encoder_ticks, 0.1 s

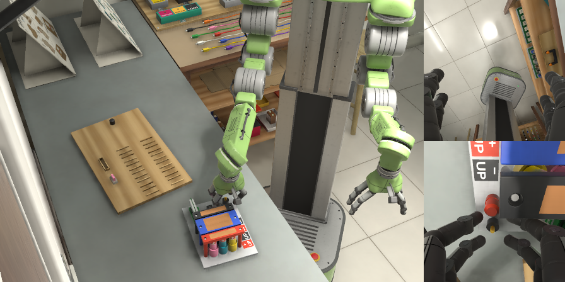R joints -6 1 86 5 41 -129 103, 512 -176 56, -19 -10 -98, 61 -79 -3, 29, tips 18 -22 147, 18 23 146, -18 21 146, -18 -20 146. L joints 11 -16 94 38 112 158 -151, 491 274 160, 0 0 -100, 31 -95 0, 126, tips 18 74 147, 18 -74 147, -18 -74 147, -18 74 147. Torso joints 796. Base. Camera 1603 145 1415, -68 -23 -70, -31 95 -1
1984,2055,3030,2103,2520,580,3223,29,18,-22,147,18,23,146,-18,21,146,-18,-20,146,2169,1866,3119,2482,3319,3842,329,126,18,74,147,18,-74,147,-18,-74,147,-18,74,147,796,0,0,2048

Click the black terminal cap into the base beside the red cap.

2031,1955,3120,2142,2523,554,3126,28,19,-22,147,18,22,146,-18,21,146,-18,-21,147,2168,1865,3120,2483,3319,3842,330,126,18,74,147,18,-74,147,-18,-74,147,-18,74,147,796,0,0,2048
